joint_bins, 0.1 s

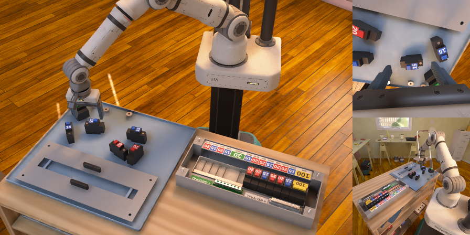R joints 48 51 77 -6 56 -48, 472 -481 931, -11 -1 -99, 7 -100 0, 87. Torso joints 556. Base. Camera 1563 72 2003, -72 -14 -68, -18 98 -2

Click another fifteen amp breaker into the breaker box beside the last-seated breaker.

129 127 130 133 124 124 202 128 128 128 128
